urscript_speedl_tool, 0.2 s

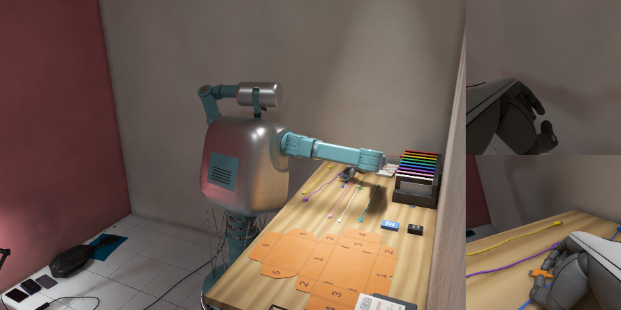R 517 807 1771, -61 79 -1, -2 0 100, 2, tips 19 33 106, 18 57 107, 7 44 68. L 159 521 2200, 55 79 27, 44 0 -90, 5, tips 18 -32 106, 18 -62 108, 6 -43 74. Base. Camera 804, -2 34 94, 100 5 0

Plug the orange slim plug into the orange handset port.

speedl(in_tool([0.018, 0.007, -0.026, 0.00, 0.00, 0.00]), a=5) # right
rq_move(255) # right
set_thumb([0.000, 0.000, 0.000]) # right
set_index([0.001, -0.008, -0.002]) # right
set_middle([0.000, 0.000, -0.008]) # right
speedl(in_tool([0.000, 0.000, 0.000, 0.00, 0.00, 0.00]), a=5) # left
rq_move(240) # left
set_thumb([0.000, 0.000, 0.000]) # left
set_index([0.000, 0.000, 0.000]) # left
set_middle([0.000, 0.000, 0.000]) # left
set_base([0.000, 0.000, 0.00])
